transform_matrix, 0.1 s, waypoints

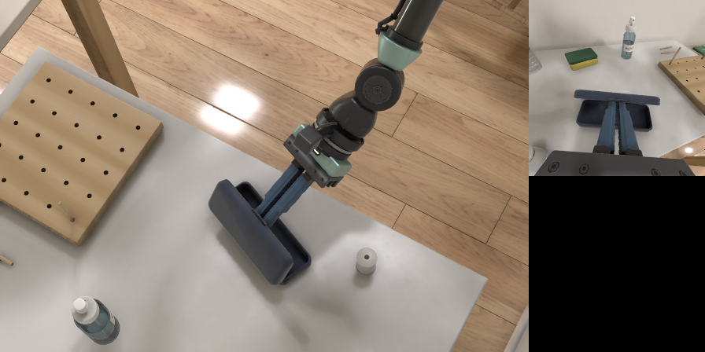R 448 182 63, 75 -30 -59, -37 -93 0, 5. Camera 769 470 1177, -31 -26 -92, -51 86 -7
matrix: 0.550 -0.367 0.750 0.448 -0.217 -0.930 -0.297 0.182 0.806 0.001 -0.591 0.063; gripper: 0.005

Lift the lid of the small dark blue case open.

matrix: 0.557 -0.367 0.745 0.454 -0.219 -0.930 -0.294 0.180 0.801 0.001 -0.598 0.066; gripper: 0.007
